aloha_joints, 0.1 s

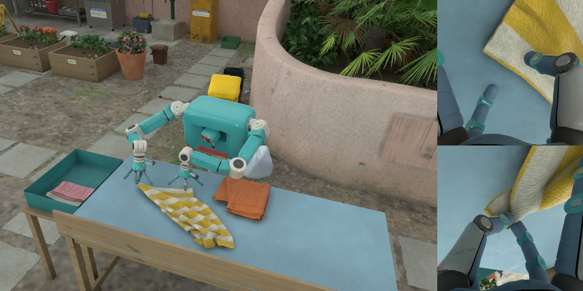R joints 53 49 -35 99 59 -95 39, 573 -274 855, 27 4 -96, 96 11 27, 0, tips 0 -4 123, 85 0 118, 0 10 124, -83 0 119. L joints 76 14 -62 87 67 -100 -72, 458 -25 831, 5 1 -100, 90 44 5, 45, tips 0 29 123, 96 0 109, 0 -29 123, -96 0 109. Torso joints 371. Base. Camera 1798 694 2095, -78 -31 -54, -40 92 5
[1.327, 0.238, -1.075, 1.522, 1.164, -1.745, -1.254, 0.36, 0.000, 0.029, 0.123, 0.096, 0.000, 0.109, 0.000, -0.029, 0.123, -0.096, 0.000, 0.109, 0.926, 0.861, -0.607, 1.733, 1.032, -1.660, 0.675, 0.00, 0.000, -0.004, 0.123, 0.085, 0.000, 0.118, 0.000, 0.010, 0.124, -0.083, 0.000, 0.119, 0.371, 0.000, 0.000, 0.000]

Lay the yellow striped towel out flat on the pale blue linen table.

[1.317, 0.230, -1.087, 1.508, 1.153, -1.738, -1.243, 0.36, 0.000, 0.030, 0.123, 0.096, 0.000, 0.108, 0.000, -0.029, 0.123, -0.096, 0.000, 0.109, 0.926, 0.861, -0.607, 1.733, 1.032, -1.660, 0.675, 0.00, 0.000, 0.020, 0.105, 0.085, 0.000, 0.118, 0.000, -0.024, 0.096, -0.085, 0.000, 0.117, 0.371, 0.000, 0.000, 0.000]
